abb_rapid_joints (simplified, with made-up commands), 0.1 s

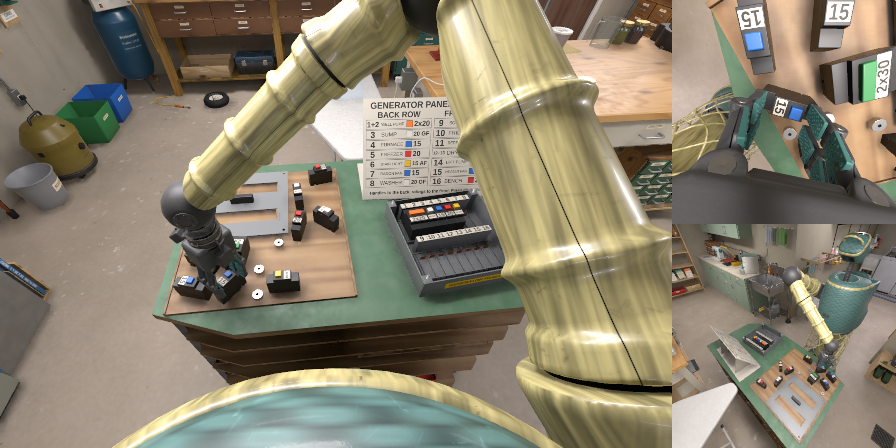R joints 120 -7 56 109 -66 -48 43, 509 241 965, 0 -1 -100, 81 -58 0, 54. Torso joints 718. Base. Head -1 48. Camera 129 0 1564, 67 -1 -74, -2 -100 0
MoveAbsJ [120.4,-7.3,55.9,108.8,-65.6,-48.3,42.7], v10, fine, tool0;
g_MoveTo 54.3;
Set_torso [717.8];
Set_base [0.0,0.0,0.0];
Set_head [-1.1,48.0];

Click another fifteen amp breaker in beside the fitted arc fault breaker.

MoveAbsJ [119.9,-7.4,55.7,108.8,-66.5,-48.0,43.2], v60, fine, tool0;
